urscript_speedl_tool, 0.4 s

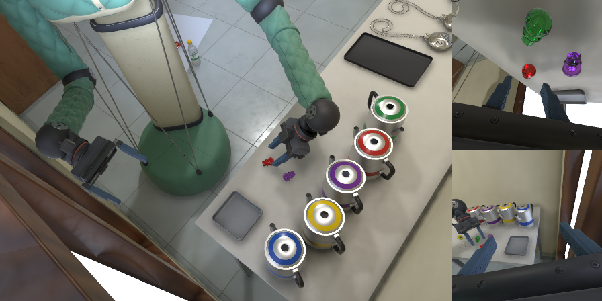R -353 700 349, 86 30 -42, -43 -5 -90, 110. L -2 927 507, -63 77 -8, 13 0 -99, 50. Camera 981, -14 86 49, 99 16 0

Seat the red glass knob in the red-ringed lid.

speedl(in_tool([0.000, 0.000, 0.000, 0.00, 0.00, 0.00]), a=5) # right
rq_move(0) # right
speedl(in_tool([0.027, 0.001, 0.074, 0.00, 0.00, 0.00]), a=5) # left
rq_move(148) # left
